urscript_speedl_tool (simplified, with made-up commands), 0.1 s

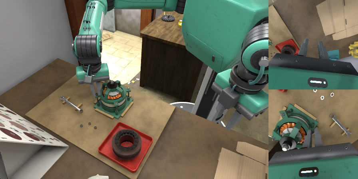R -140 528 529, 0 100 1, -97 0 -24, 9. L 240 384 294, 1 100 0, 46 0 -89, 30. Base. Camera 1446, 1 69 72, 100 -2 0

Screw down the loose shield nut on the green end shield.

right: speedl(in_tool([-0.005, -0.006, 0.001, 0.02, -0.02, -0.14]), a=5)
right: rq_move(238)
left: speedl(in_tool([0.000, 0.000, 0.000, 0.00, 0.00, 0.00]), a=5)
left: rq_move(186)
set_base([0.000, 0.000, 0.00])
